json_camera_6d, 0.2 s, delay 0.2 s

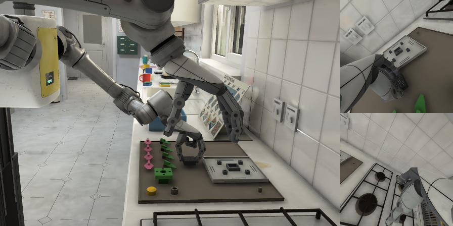R 58 34 579, -3 97 25, 100 5 -8, 104, tips 9 -10 133, 25 112 135, 6 113 135, -11 113 131. L 72 166 1111, -3 97 26, -100 -1 -10, 38, tips 14 -23 134, 26 -77 135, 7 -77 135, -11 -44 64. Base. Camera 479, 3 -97 -25
{"right": {"position": [0.058, 0.034, 0.579], "rotation": [0.087, -0.251, 0.964, 0.996, 0.053, -0.076], "gripper": 0.104, "thumb": [0.009, -0.010, 0.133], "index": [0.025, 0.112, 0.135], "middle": [0.006, 0.113, 0.135], "ring": [-0.011, 0.113, 0.131]}, "left": {"position": [0.072, 0.166, 1.111], "rotation": [0.092, 0.258, -0.962, -0.995, -0.009, -0.098], "gripper": 0.038, "thumb": [0.014, -0.023, 0.134], "index": [0.026, -0.077, 0.135], "middle": [0.007, -0.077, 0.135], "ring": [-0.011, -0.044, 0.064]}, "base": [0.000, 0.000, 0.000]}

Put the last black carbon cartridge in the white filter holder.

{"right": {"position": [0.058, 0.033, 0.579], "rotation": [0.087, -0.252, 0.964, 0.996, 0.052, -0.076], "gripper": 0.104, "thumb": [0.009, -0.010, 0.133], "index": [0.025, 0.112, 0.135], "middle": [0.007, 0.113, 0.135], "ring": [-0.011, 0.113, 0.131]}, "left": {"position": [0.067, 0.102, 1.183], "rotation": [0.373, 0.265, -0.889, -0.926, 0.048, -0.375], "gripper": 0.024, "thumb": [0.014, -0.038, 0.131], "index": [0.025, -0.069, 0.133], "middle": [0.006, -0.069, 0.133], "ring": [-0.011, -0.045, 0.061]}, "base": [0.000, 0.000, 0.000]}
